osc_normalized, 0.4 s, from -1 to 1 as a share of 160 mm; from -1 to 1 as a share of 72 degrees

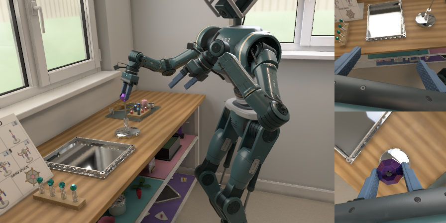R 534 -238 213, 37 10 -92, 24 -97 -1, 44. L 388 194 356, 59 -43 -68, -76 -60 -27, 110. Base. Camera 792 1293 660, -29 -90 -33, -95 31 -3

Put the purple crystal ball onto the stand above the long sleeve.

[-0.006, 0.000, -0.139, 0.000, 0.000, 0.000, 0.39, 0.000, 0.000, 0.000, 0.000, 0.000, 0.000, -1.00, 0.000, 0.000, 0.000]
